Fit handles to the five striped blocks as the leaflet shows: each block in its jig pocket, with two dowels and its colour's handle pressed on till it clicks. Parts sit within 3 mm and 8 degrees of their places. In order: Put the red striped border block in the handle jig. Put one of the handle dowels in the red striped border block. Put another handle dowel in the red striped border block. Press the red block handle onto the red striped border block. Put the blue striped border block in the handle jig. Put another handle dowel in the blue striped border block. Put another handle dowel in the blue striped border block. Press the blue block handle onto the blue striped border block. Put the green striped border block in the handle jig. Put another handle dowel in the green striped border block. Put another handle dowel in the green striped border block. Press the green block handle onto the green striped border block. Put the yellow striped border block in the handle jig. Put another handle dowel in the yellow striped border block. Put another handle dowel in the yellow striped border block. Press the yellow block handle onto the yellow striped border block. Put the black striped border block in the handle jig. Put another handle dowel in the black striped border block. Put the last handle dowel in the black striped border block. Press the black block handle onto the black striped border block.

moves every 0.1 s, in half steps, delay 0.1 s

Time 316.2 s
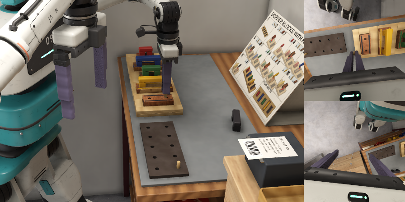C530 R469611443500600500536500593128e433579387 L516666557500600499487501599009e484600626

L505516546
L503512520
hold
L500500502
hold
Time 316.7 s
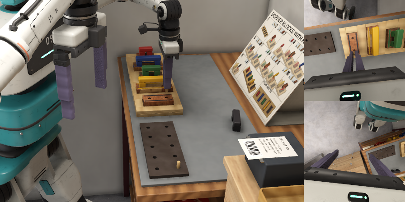C530 R469611443500600500536500593128e433579387 L517669569500600500487500599009e475602632

L500500500
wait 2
L500514500
L502528500
L502528500
L500524500
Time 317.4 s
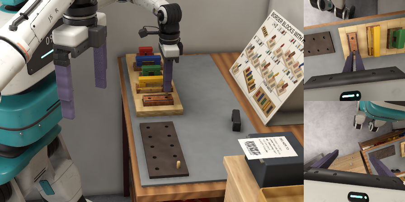C530 R469611443500600500536500593128e433579387 L517673569500600500487500599009e476602632

L500520498500500498500
L500518500
L500516500
L500514500
hold
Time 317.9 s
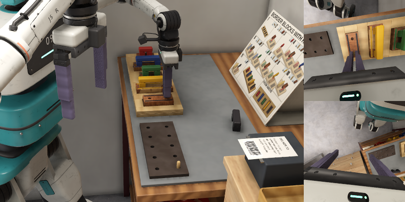C530 R469611443500600500536500593128e433579387 L517678569500600500487500599009e476603632

hold
hold
L500504500500500500514
L500504500500500500510
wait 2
L500492500
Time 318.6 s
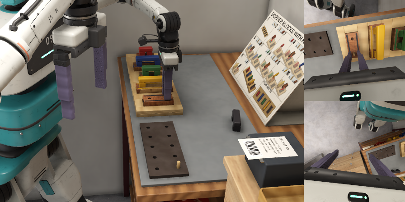C530 R469611443500600500536500593128e433579387 L517679569500600500487500599023e476603632

L500480500
L500474498
L499476496
L501484481
L504494460
